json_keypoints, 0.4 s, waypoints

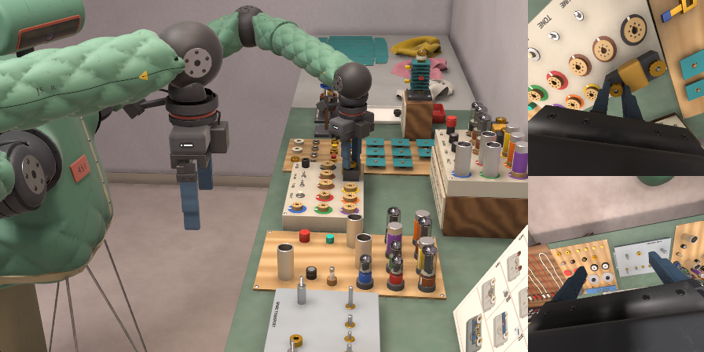R 508 -539 347, 0 0 -100, 0 100 0, 110. L 753 192 82, 0 0 -100, 72 69 1, 22. Base. Camera 676 -1409 793, -8 90 -42, 100 7 -3
{"right": {"points": [507.8, -539.2, 467.0, 507.6, -604.0, 346.9, 507.6, -474.0, 347.1]}, "left": {"points": [752.8, 191.6, 201.9, 768.3, 206.6, 82.0, 738.0, 177.6, 81.8]}, "base": [0.0, 0.0, 0.000]}

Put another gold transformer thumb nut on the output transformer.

{"right": {"points": [508.0, -539.8, 466.6, 507.8, -604.5, 346.5, 507.8, -474.5, 346.8]}, "left": {"points": [753.5, 189.4, 201.6, 773.9, 209.6, 81.7, 733.5, 170.6, 81.4]}}
